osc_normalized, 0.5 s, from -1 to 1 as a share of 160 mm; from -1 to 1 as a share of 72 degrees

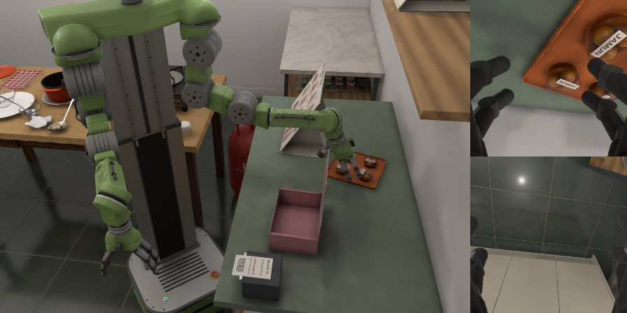R 482 -265 128, 5 -2 -100, 50 87 1, 126, tips 19 -74 146, 18 74 147, -18 74 146, -18 -74 147. L 433 616 73, 21 38 -90, -88 48 -1, 72, tips 19 44 147, 18 -44 146, -18 -44 147, -18 44 147. Base. Camera 1316 -349 1098, -70 37 -61, 49 87 -4

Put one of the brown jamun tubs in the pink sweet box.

[-0.003, -0.002, 0.001, 0.000, 0.000, 0.000, -1.00, 0.000, 0.000, 0.000, 0.000, 0.000, 0.000, 0.000, 0.000, 0.000, 0.000, 0.000, 0.000, -0.410, 0.085, -0.062, -0.016, 0.007, 0.261, -0.14, 0.000, 0.000, 0.000, 0.000, 0.000, 0.000, 0.000, 0.000, 0.000, 0.000, 0.000, 0.000, 0.000, 0.000, 0.000]
